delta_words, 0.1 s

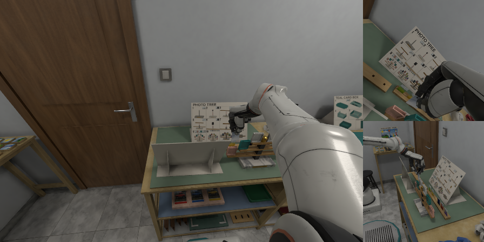R 296 394 526, 17 98 9, -8 -7 99, 0, tips 21 56 176, 34 73 178, 9 75 177, -15 60 80, -31 59 72. Base. Camera 635, 0 53 85, 100 0 0

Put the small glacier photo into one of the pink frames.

R left 11 down 13 near 10 tipnear 1t502516494i497491496m499494496r500500500l501500501
